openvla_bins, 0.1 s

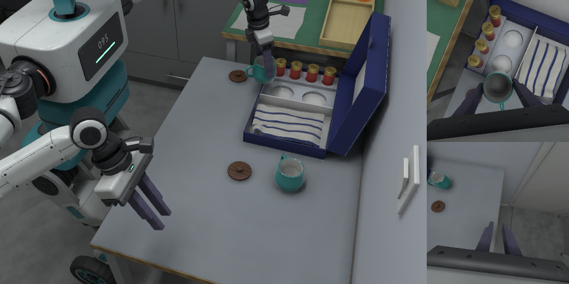R -112 160 854, 41 72 56, -31 69 -65, 26. L 177 -260 1383, 20 64 74, 23 70 -67, 82. Base. Camera 945, -1 -69 -72

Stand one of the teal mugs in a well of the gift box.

128 128 128 128 128 128 51 142 134 131 127 123 122 144 128 128 128
